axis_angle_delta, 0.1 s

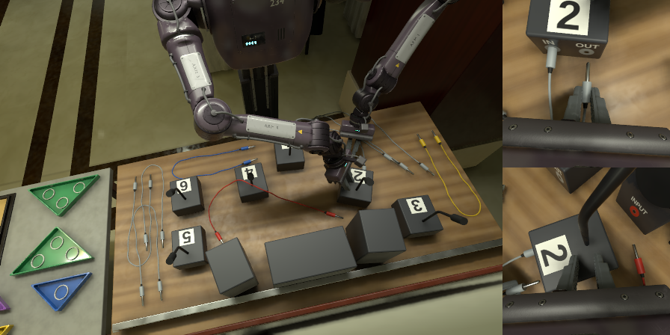R 464 199 79, 33 39 -86, 76 -65 0, 22. L 335 260 40, 45 -22 -87, -43 -90 0, 12. Base. Camera 803 -125 976, -47 1 -88, 19 98 -9

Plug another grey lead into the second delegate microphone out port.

right position: 0.1 0.0 -1.8; rotation: -0.83 0.55 0.08 0.7; gripper: 2.2
left position: 0.2 0.1 -0.1; rotation: -0.62 0.72 0.30 0.3; gripper: 0.0
base: 0.0 0.0 0.0
